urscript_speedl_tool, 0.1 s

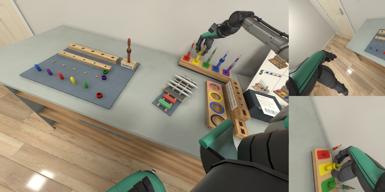R 364 293 612, 13 99 4, -34 1 94, 22, tips 16 29 124, 24 65 125, 6 66 125, -9 40 61, -22 40 55. L -451 -83 95, 0 100 0, 76 0 -65, 96, tips 15 12 123, 21 -106 124, 4 -106 125, -13 -107 122, -28 -104 102. Base. Head -32 39. Camera 1206, 9 76 64, 99 -12 0

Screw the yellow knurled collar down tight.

speedl(in_tool([-0.002, -0.009, 0.008, -0.17, 0.04, -1.65]), a=5) # right
rq_move(195) # right
set_thumb([0.000, 0.000, 0.000]) # right
set_index([0.000, 0.000, 0.000]) # right
set_middle([0.000, 0.000, 0.000]) # right
set_ring([0.000, 0.000, 0.000]) # right
set_little([0.000, 0.000, 0.000]) # right
speedl(in_tool([0.000, 0.000, 0.000, 0.00, 0.00, 0.00]), a=5) # left
rq_move(0) # left
set_thumb([0.000, 0.000, 0.000]) # left
set_index([0.000, 0.000, 0.000]) # left
set_middle([0.000, 0.000, 0.000]) # left
set_ring([0.000, 0.000, 0.000]) # left
set_little([0.000, 0.000, 0.000]) # left
set_base([0.000, 0.000, 0.00])
set_head([0.00, 0.00])
